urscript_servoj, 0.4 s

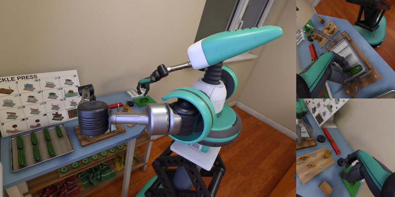R joints 98 61 -101 129 -128 65 -113, 448 -138 153, 0 0 -100, 98 18 0, 18, tips 15 30 125, 24 63 125, 6 63 126, -10 40 66, -21 39 60. L joints 90 46 -100 83 101 -72 -75, 507 233 62, 13 38 -91, 29 87 40, 10, tips 15 -34 124, 24 -59 126, 7 -59 125, -10 -40 66, -21 -39 60. Torso joints 286. Base. Camera -96 680 718, 44 -73 -52, -80 -59 15
servoj([1.7094, 1.0662, -1.7560, 2.2562, -2.2300, 1.1420, -1.9673]) # right
rq_move(208) # right
set_thumb([0.015, 0.030, 0.125]) # right
set_index([0.024, 0.063, 0.125]) # right
set_middle([0.006, 0.063, 0.126]) # right
set_ring([-0.010, 0.040, 0.066]) # right
set_little([-0.021, 0.039, 0.060]) # right
servoj([1.5671, 0.8106, -1.7458, 1.4483, 1.7674, -1.2591, -1.3071]) # left
rq_move(229) # left
set_thumb([0.015, -0.034, 0.124]) # left
set_index([0.024, -0.059, 0.126]) # left
set_middle([0.007, -0.059, 0.125]) # left
set_ring([-0.010, -0.040, 0.066]) # left
set_little([-0.021, -0.039, 0.060]) # left
set_torso([0.286])
set_base([0.000, 0.000, 0.0000])

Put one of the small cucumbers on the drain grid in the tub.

set_middle([0.006, 0.064, 0.125]) # right
servoj([1.5743, 0.8128, -1.7413, 1.4526, 1.7699, -1.2701, -1.3027]) # left
rq_move(231) # left
set_thumb([0.015, -0.034, 0.125]) # left
set_middle([0.006, -0.059, 0.125]) # left
set_ring([-0.010, -0.040, 0.065]) # left
set_base([0.000, 0.000, 0.0004])
